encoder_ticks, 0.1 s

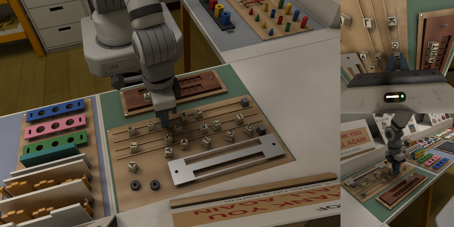R joints -7 23 122 0 35 98, 491 56 832, -1 0 -100, -100 2 1, 14. Torso joints 415. Camera 922 -12 1349, -64 13 -75, 27 96 -6
1965,2313,3435,2052,2447,3167,14,415

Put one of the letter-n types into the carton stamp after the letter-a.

1960,2276,3437,2052,2482,3172,0,415
